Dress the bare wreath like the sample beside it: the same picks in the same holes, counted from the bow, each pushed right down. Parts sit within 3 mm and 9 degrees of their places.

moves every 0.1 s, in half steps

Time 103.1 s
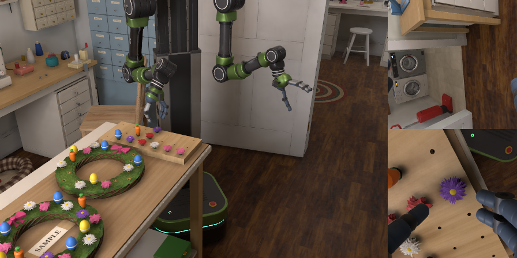C528 R455705662500600500575500566051t500465646i512534647m488534647e421678740 L622688673560556443459583539126t500575645i512426647m488426647e540682751

R498564502502498500500t500505500i500495500m500495500
R498580504t500505500i500495500m500495500
R498574504t500505500i500495500m500495500
R498550504t500505500i500495500m500495500
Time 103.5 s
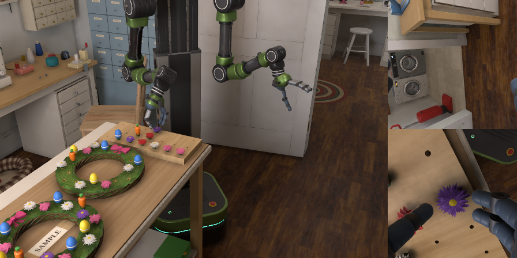C528 R455715662500600501575499566041t500471646i512529647m488529647e420677742 L622688673560556443459583539126t500575645i512426647m488426647e540682751

R500528502t500505500i500495500m500495500
Rt500505500i500495500m500495500
Rt500505500i500495500m500495500
R498496502t500501500i500495500m500499500
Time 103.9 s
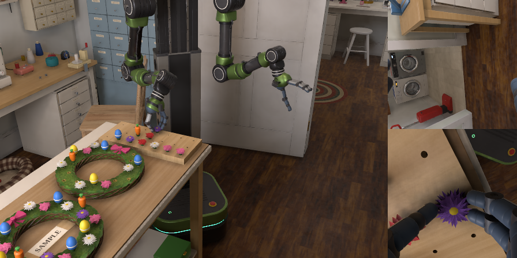C528 R455719662500600501575499566031t500475646i512524647m488524647e419677743 L622688673560556443459583539126t500575645i512426647m488426647e540682751

R498490502t500502500i500499500m500499500
R498476502t500507498i500497499m500495499
R500462500t500512496i500493498m500491498
R500452500t500512496i500492497m500491497
